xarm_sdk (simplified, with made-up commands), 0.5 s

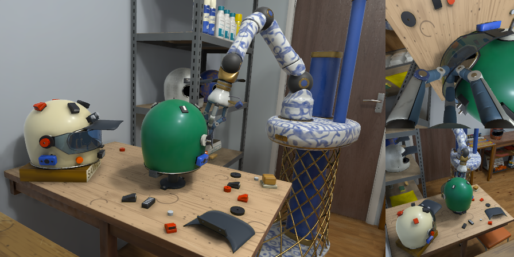R 528 -95 221, 20 -16 -97, 91 -33 24, 0, tips 0 -9 146, 5 4 146, -5 4 146. Base. Camera 1253 650 429, -63 -74 -21, -77 64 5
arm.set_servo_cartesian([527.5, -95.1, 221.0, 165.8, 4.5, 69.1])
arm.set_gripper_position(0)
arm.move_thumb(0.0, -9.1, 145.8)
arm.move_index(5.5, 4.2, 145.8)
arm.move_middle(-4.9, 4.2, 146.2)
base.move(0.0, 0.0, 0.0)

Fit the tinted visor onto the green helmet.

arm.set_servo_cartesian([537.5, -91.3, 222.5, 151.1, 4.4, 68.4])
arm.set_gripper_position(148)
arm.move_thumb(0.0, 12.9, 131.6)
arm.move_index(-20.6, -12.0, 123.4)
arm.move_middle(21.2, -12.1, 122.9)
